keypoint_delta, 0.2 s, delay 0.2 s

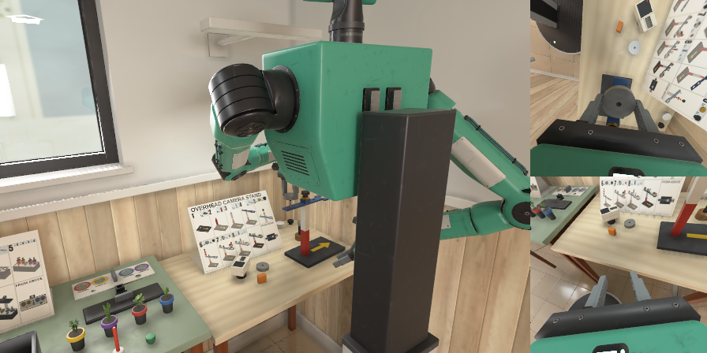R 250 600 1023, -69 64 35, 46 0 89, 43. L 96 435 1286, 1 100 0, -61 0 80, 57. Base. Camera 766, -1 26 96, 100 3 0

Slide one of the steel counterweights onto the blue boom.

R500500500500500500500500500 L502507502506500489494500505 B500500500
